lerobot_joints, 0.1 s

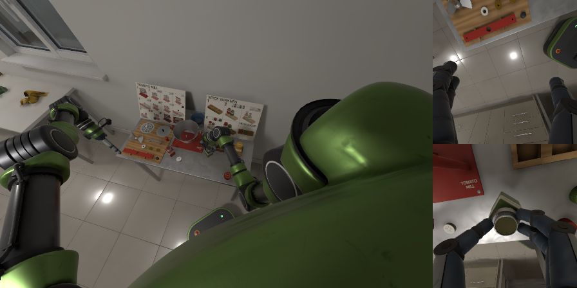R joints 10 -1 96 34 -67 124, 519 -235 951, 5 3 -100, -76 -64 -6, 32, tips 0 -25 145, 12 24 147, -12 24 147. L joints 4 74 1 11 -112 16, 717 244 1141, 4 0 -100, -94 -34 -3, 126, tips 0 75 145, 12 -74 147, -12 -74 147. Torso joints 813. Base. Camera 93 -35 1802, 43 -26 -86, -52 -86 0
{"right_j1.pos": 10.1, "right_j2.pos": -0.9, "right_j3.pos": 95.7, "right_j4.pos": 34.5, "right_j5.pos": -67.4, "right_j6.pos": 123.8, "right_grip.pos": 26, "right_thumb_x.pos": 0.0, "right_thumb_y.pos": -25.2, "right_thumb_z.pos": 145.1, "right_index_x.pos": 11.5, "right_index_y.pos": 24.3, "right_index_z.pos": 146.6, "right_middle_x.pos": -11.5, "right_middle_y.pos": 24.3, "right_middle_z.pos": 146.6, "left_j1.pos": 3.8, "left_j2.pos": 74.3, "left_j3.pos": 1.4, "left_j4.pos": 10.8, "left_j5.pos": -112.0, "left_j6.pos": 16.4, "left_grip.pos": 100, "left_thumb_x.pos": 0.0, "left_thumb_y.pos": 75.2, "left_thumb_z.pos": 145.4, "left_index_x.pos": 11.5, "left_index_y.pos": -74.1, "left_index_z.pos": 146.5, "left_middle_x.pos": -11.5, "left_middle_y.pos": -74.1, "left_middle_z.pos": 146.5, "t1.pos": 812.9, "forward.pos": 0.0, "left.pos": 0.0, "turn_left.pos": 0.0}

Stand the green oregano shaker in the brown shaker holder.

{"right_j1.pos": 15.2, "right_j2.pos": -4.5, "right_j3.pos": 98.5, "right_j4.pos": 32.2, "right_j5.pos": -61.1, "right_j6.pos": 130.1, "right_grip.pos": 14, "right_thumb_x.pos": 0.0, "right_thumb_y.pos": -16.0, "right_thumb_z.pos": 142.7, "right_index_x.pos": 11.5, "right_index_y.pos": 16.7, "right_index_z.pos": 144.9, "right_middle_x.pos": -11.5, "right_middle_y.pos": 16.6, "right_middle_z.pos": 144.4, "left_j1.pos": 3.8, "left_j2.pos": 74.1, "left_j3.pos": 1.7, "left_j4.pos": 10.8, "left_j5.pos": -112.2, "left_j6.pos": 16.5, "left_grip.pos": 100, "left_thumb_x.pos": 0.0, "left_thumb_y.pos": 75.2, "left_thumb_z.pos": 145.4, "left_index_x.pos": 11.5, "left_index_y.pos": -74.1, "left_index_z.pos": 146.5, "left_middle_x.pos": -11.5, "left_middle_y.pos": -74.1, "left_middle_z.pos": 146.5, "t1.pos": 813.0, "forward.pos": 0.0, "left.pos": 0.0, "turn_left.pos": 0.0}
